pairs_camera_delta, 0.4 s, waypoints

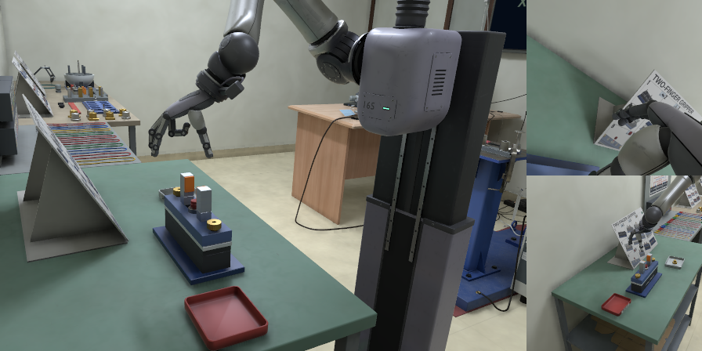R -148 -44 772, -5 95 31, -100 -4 -5, 81, tips 13 -10 104, 20 87 105, 5 89 105, -8 34 56. Base. Camera 436, 5 -95 -31

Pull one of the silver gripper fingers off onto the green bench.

position x=-5 y=-2 z=+63 rotation rx=+0.9 ry=-17.2 rz=-5.6 grip=-34 thumb thumb_x=+0 thumb_y=+21 thumb_z=+1 index index_x=+0 index_y=-21 index_z=+1 middle middle_x=+0 middle_y=-21 middle_z=+0 ring ring_x=+0 ring_y=+0 ring_z=-1 | base forward=+0 left=+0 turn_left=+0.0
